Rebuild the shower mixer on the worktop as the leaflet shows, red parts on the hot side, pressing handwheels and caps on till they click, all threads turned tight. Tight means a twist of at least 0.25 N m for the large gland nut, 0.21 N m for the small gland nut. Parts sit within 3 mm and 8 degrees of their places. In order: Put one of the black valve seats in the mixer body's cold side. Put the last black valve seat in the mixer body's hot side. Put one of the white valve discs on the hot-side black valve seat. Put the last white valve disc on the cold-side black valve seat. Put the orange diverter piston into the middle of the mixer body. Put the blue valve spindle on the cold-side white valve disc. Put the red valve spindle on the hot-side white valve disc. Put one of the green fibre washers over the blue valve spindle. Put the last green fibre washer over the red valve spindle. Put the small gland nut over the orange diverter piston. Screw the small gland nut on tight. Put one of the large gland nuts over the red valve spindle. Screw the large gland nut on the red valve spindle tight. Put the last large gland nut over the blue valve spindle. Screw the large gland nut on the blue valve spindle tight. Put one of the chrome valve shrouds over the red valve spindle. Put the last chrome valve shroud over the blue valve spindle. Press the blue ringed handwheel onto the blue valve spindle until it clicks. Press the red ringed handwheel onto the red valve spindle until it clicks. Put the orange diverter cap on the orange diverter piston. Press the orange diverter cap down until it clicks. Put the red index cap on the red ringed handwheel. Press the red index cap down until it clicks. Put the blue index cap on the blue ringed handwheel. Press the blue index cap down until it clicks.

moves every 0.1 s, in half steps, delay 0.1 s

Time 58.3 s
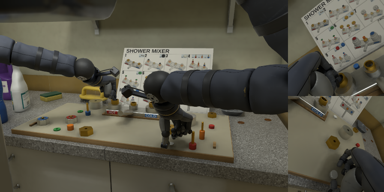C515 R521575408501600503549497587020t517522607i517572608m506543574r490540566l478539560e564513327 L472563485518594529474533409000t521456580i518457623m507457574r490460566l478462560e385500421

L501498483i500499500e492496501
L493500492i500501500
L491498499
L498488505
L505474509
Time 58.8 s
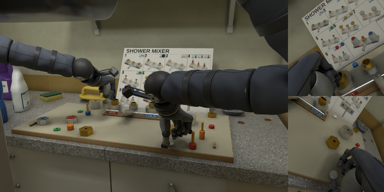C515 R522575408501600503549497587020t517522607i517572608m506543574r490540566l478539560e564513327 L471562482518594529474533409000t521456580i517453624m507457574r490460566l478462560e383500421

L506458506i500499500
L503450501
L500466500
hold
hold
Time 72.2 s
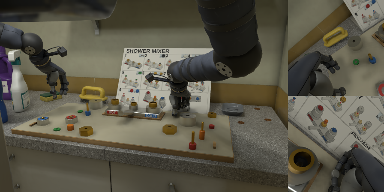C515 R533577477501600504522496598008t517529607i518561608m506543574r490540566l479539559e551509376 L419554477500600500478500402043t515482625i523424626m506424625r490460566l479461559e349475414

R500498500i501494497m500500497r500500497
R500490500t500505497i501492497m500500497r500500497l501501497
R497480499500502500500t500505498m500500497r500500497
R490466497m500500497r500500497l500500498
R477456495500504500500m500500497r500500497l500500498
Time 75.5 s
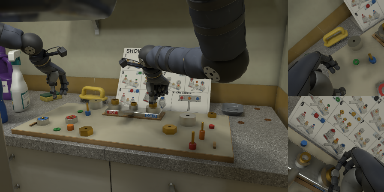C515 R512563472501600503529497596007t518531607i518561608m507545563r490542556l478542551e545512376 L419554477500600500479500402043t515482625i523424626m506424625r490460566l479461559e349475414

Rt500499500i500501500r500499500
Rt500497500i500502500r500499500
Rt500496500i500504500
Rt499495500i499505500
Rt499494501i499507500m500499505r500500503l500499501
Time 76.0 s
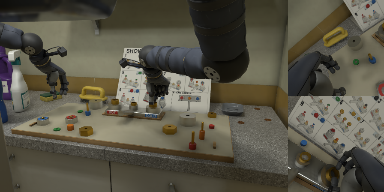C515 R512563472501600503529497596012t518528606i518564608m507545563r490542556l478542551e545512376 L419554477500600500478500402043t515482625i523424626m506424625r490460566l479461559e349475414

Rt499495500i499506500m500498507r500499504l501498505
Rt500498500m500499508r500499507l500499504
Rt500502500i500500499m500500506l500499502
Rt500503500i500498500m500501504r500500504l500500502
hold
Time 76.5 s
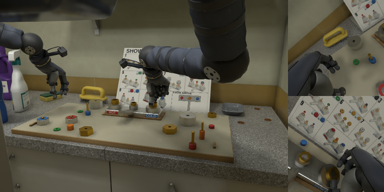C515 R512564472501600503529497596018t517524607i517570607m507543572r490540564l478540556e545512376 L419554477500600500478500402043t515482625i523424626m506424625r490460566l479461559e349475414

Rm500500501r500500502
R500496500m500500501l500500502
R500486500498500501500
R501474502494500502500
R501470502l501500501
R500476500
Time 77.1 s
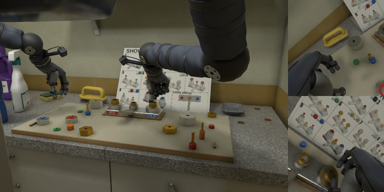C515 R512561472500600501529499596015t517525607i517568608m507544574r490540566l478540559e545511377 L419554477500600500478500402043t515482625i523424626m506424625r490460566l479461559e349475414

R500486500l500499501
R502494499
hold
hold
hold
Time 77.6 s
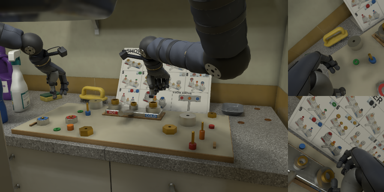C515 R512557472500600501529499596015t517525607i517568608m507544574r490540566l478539560e546510378 L419554477500600500479500402043t515482625i523424626m506424625r490460566l479461559e349475414

Rt501498504i500504506m499500504
Rt501488513i500515515m499505522
Rt500475517i504528516m498528543
Rt500470511i506530508m499551542
Rt500475503i505517502m500550525
Rt498487499i503506499m503535507
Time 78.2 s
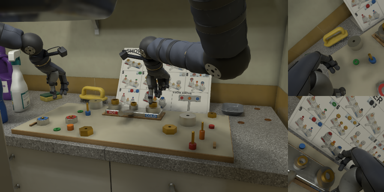C515 R512557472500600501529499596080t517497624i521602625m504581623r490540566l478539560e546510378 L419554477500600500478500402043t515482625i523424626m506424625r490460566l479461559e349475414

Ri502502500m502517501
hold
Rt499499500
hold
hold
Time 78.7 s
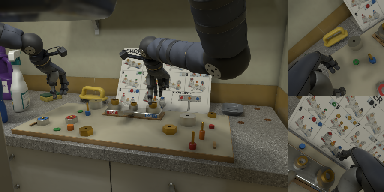C515 R512557472500600501529499596096t515488623i524605624m506606626r490540566l478539560e546510378 L419554477500600500478500402043t515482625i523424626m506424625r490460566l479461559e349475414

R506500492500502500500t500505501i500491501m500495499
R513498481500506500500t500514501i500484501m500488499
R521498468500512500500t500515502i500486501m500489500
R528498457498516501500t500511501i500488500m500487500
R531498449500516500500i500488500m500488500e529508462
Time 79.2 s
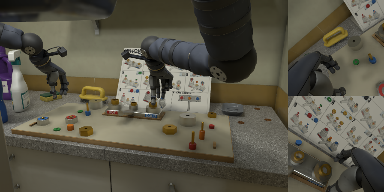C515 R515557467500600501536499593075t515502627i524590626m506595625r490540566l478539560e548512375 L419554477500600500478500402043t515482625i523424626m506424625r490460566l479461559e349475414

R536498445500518500500t500502498i500489500m500488500
R536496443498518501500t500507499i500489500m500488500
R536496445500518500500t500510500i500495500m500488500
R536498445500518500500t500511500i500496500m500495500
R536498443498518501500t500511500m500496500
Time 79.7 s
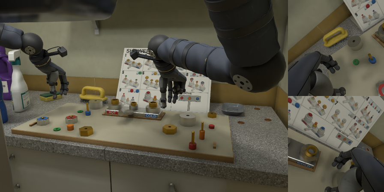C515 R525556452500600501551499586048t515512625i524574626m506575625r490540566l478539560e555514363 L419554477500600500478500402043t515482625i523424626m506424625r490460566l479461559e349475414

R536496443499518498500t500502500i500496500
R536498443499518498500t500501500i500499500
R536498445498518501500t500502500i500499500e526492457
R536496445498518501500t500508499i500498499m500497499r500500499l501500499
R536496445500518500500t500502500i500500499m500499500r499500500l501500500
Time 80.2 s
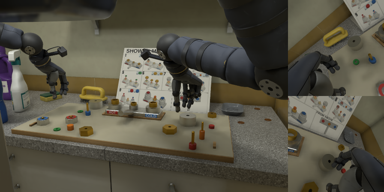C515 R535555437500600500565500576038t515519625i524571626m506572625r490540566l478539560e562514350 L419554477500600500479500402043t515482625i523424626m506424625r490460566l479461559e349475414

R536498443500518500500t500501500i500502500m500501500
R536500443499518498500
R534504446497518499500
R528510459500518500500r501500500
R518516473500516500500
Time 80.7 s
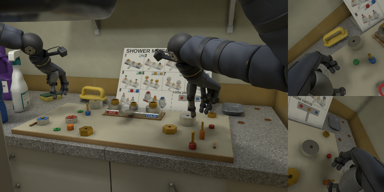C515 R545555422500600500577500564036t515522624i524572625m506573625r489540566l479539560e567511337 L419554477500600500478500402043t515482625i523424626m506424625r490460566l479461559e349475414

R510514486500512500500
R502510495
R500504500498502501500
hold
hold
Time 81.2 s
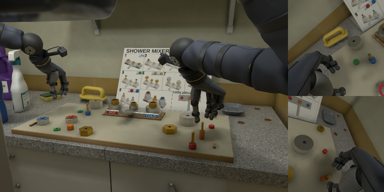C515 R547558419500600500582500558036t515522624i524572625m506573625r490540566l479539560e567512334 L419554477500600500478500402043t515482625i523424626m506424625r490460566l479461559e349475414

hold
R498514501t500505500i500495500m500496500
R498528501
R500542500501500497500t500505500i500495500m500496500e495506498
R500550500t500504500i500495500m500496500e493506498
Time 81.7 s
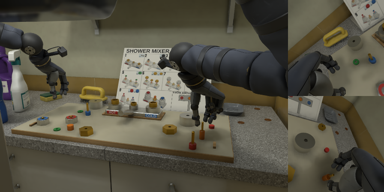C515 R546562419500600500581500558028t515526624i524568625m506569625r490540566l479539560e566512334 L419554477500600500478500402043t515482625i523424626m506424625r490460566l479461559e349475414

R502540499t500504500i500495500m500496500
R501522497t500504500i500495500m500496500
R499508498t500504500i500495500m500496500
Rt500504500i500495500m500496500
Rt499504500i500495500m500495500
